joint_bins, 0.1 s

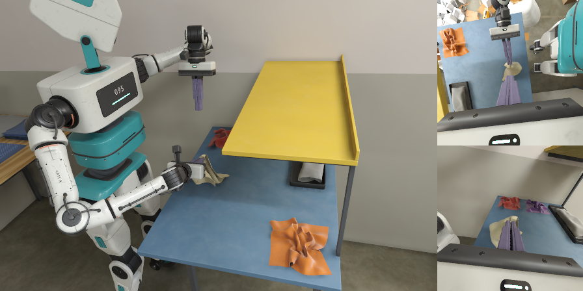R joints 38 32 -60 101 103 -47 -62, 382 84 151, -9 92 -37, 100 10 0, 3. L joints 102 49 -73 116 112 -97 -12, 375 148 357, 2 -21 -98, -99 -11 0, 0. Torso joints 409. Base. Camera 887 -815 841, -36 77 -52, 92 37 -9

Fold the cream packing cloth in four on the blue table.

128 128 128 128 128 128 128 0 128 128 128 128 128 128 128 9 128 128 128 128
